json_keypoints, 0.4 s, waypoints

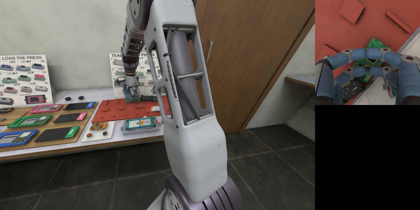R 857 -122 29, -1 11 -99, 100 8 0, 0, tips 18 -8 130, 18 6 130, -18 11 131, -18 -11 131. Base. Head -41 34. Camera 314 132 368, 63 -54 -56, -66 -76 0
{"arm": {"points": [858.1, -134.2, 148.5, 847.5, -122.3, 29.1, 867.5, -120.8, 29.2], "thumb": [18.4, -7.6, 129.6], "index": [18.4, 5.7, 129.8], "middle": [-18.4, 11.5, 131.4], "ring": [-18.4, -10.9, 131.4]}, "base": [0.0, 0.0, 0.000], "head": [-0.714, 0.592]}

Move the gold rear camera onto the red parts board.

{"arm": {"points": [835.0, -66.4, 154.5, 825.1, -55.3, 35.0, 845.3, -53.7, 35.2], "thumb": [18.4, -6.7, 129.1], "index": [18.4, 3.8, 128.9], "middle": [-18.4, 6.5, 129.1], "ring": [-18.4, -6.0, 129.1]}, "base": [0.0, -0.1, 0.000]}
